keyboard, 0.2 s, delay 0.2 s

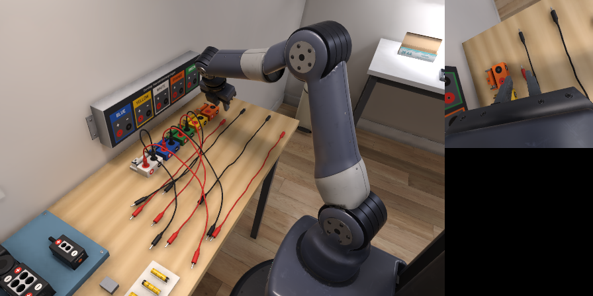R 35 538 848, 20 88 43, 83 8 -55, 30. Base. Camera 625, 4 66 75, 100 -7 0

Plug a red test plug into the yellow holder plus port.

> d1 f13 w1 i5 q2 l4
